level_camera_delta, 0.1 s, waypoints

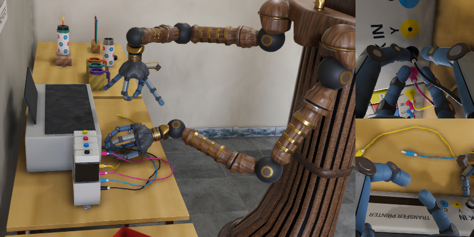R -134 787 1931, 0 100 0, -44 0 -90, 26, tips 0 -23 163, 146 0 158, -1 23 163, -144 0 159. L -199 907 1689, -94 25 -24, -1 69 73, 32, tips 0 28 181, 23 0 179, 0 -23 181, -26 0 180. Base. Camera 959, 4 41 91, 100 -9 0

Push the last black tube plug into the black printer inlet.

R496500506500500500499t500500500i499500500m500500500r498500498 L506494502500500500561t500528498i533500499m500467498r461500496 B500500500
